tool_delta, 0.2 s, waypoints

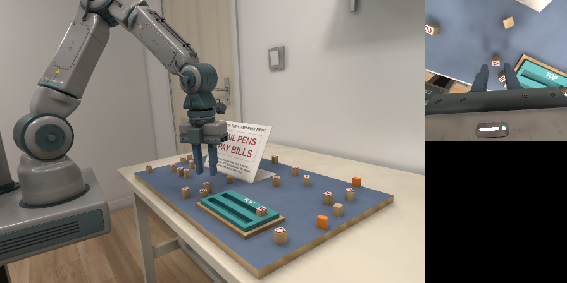R -31 221 662, 1 100 0, 88 0 -47, 29. Base. Camera 299, -2 22 98, 100 7 0

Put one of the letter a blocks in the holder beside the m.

R502499503500500501500 B500500500
